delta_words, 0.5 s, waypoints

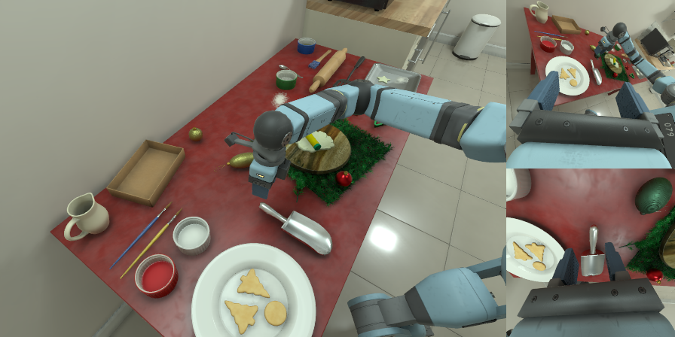R 29 523 387, -6 100 -2, 38 4 92, 46. L 86 316 -103, -34 27 90, 82 -38 42, 94. Camera 657, 0 77 64, 100 0 0

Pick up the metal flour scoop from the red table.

R right 5 down 89 near 2 tipaway 5 cw 11 tipright 9 L right 0
